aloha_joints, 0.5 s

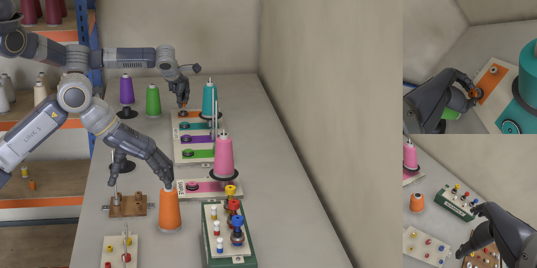R joints 74 65 -52 100 61 -92 7, 478 -405 1087, 0 0 -100, 100 -1 0, 96, tips 15 -12 123, 21 106 124, 4 106 125, -13 107 122, -28 104 102. L joints 47 64 -71 54 21 -78 76, 605 497 906, 1 3 -100, -35 -94 -3, 19, tips 15 -30 124, 24 -64 125, 7 -64 125, -10 -43 56, -22 -42 51. Torso joints 620. Base. Camera 530 -1515 1693, 6 91 -41, 100 -8 -1
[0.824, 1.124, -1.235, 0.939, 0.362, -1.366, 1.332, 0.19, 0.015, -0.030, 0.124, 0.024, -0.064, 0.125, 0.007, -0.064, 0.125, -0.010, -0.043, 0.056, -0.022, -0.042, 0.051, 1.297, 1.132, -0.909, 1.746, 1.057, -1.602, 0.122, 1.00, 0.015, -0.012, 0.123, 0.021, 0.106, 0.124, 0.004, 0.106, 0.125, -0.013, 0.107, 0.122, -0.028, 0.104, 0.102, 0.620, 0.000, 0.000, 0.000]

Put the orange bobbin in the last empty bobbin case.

[0.822, 1.133, -1.231, 0.899, 0.366, -1.331, 1.316, 0.04, 0.016, -0.039, 0.121, 0.023, -0.058, 0.124, 0.006, -0.059, 0.124, -0.010, -0.043, 0.056, -0.022, -0.042, 0.051, 1.298, 1.132, -0.909, 1.746, 1.057, -1.602, 0.122, 1.00, 0.015, -0.012, 0.123, 0.021, 0.106, 0.124, 0.004, 0.106, 0.125, -0.013, 0.107, 0.122, -0.028, 0.104, 0.102, 0.620, 0.000, 0.000, 0.000]
